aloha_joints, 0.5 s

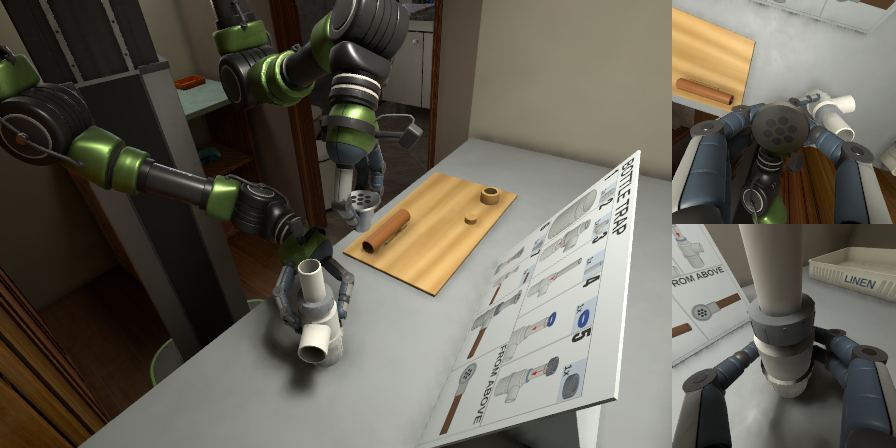R joints -58 12 50 -101 -37 -142, 519 113 86, 88 -34 -34, -36 -93 0, 49, tips 0 -32 144, 12 34 147, -12 34 146. L joints 7 4 112 36 -95 124, 504 209 229, 1 1 -100, 51 -86 -1, 30, tips 0 22 145, 12 -25 146, -12 -24 146. Torso joints 768. Base. Camera 890 -50 544, -70 40 -59, 55 83 -10
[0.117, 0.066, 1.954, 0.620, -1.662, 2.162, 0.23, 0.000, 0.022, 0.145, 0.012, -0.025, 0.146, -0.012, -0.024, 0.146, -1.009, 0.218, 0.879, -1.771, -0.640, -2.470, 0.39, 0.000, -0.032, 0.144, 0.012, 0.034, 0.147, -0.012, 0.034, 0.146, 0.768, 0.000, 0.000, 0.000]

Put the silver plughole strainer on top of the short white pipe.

[-0.118, 0.136, 1.905, 0.553, -1.585, 2.312, 0.12, 0.000, 0.012, 0.142, 0.012, -0.015, 0.144, -0.012, -0.014, 0.144, -1.009, 0.217, 0.878, -1.774, -0.640, -2.467, 0.28, 0.000, -0.001, 0.132, 0.012, 0.005, 0.139, -0.012, 0.006, 0.139, 0.768, 0.000, 0.000, 0.000]
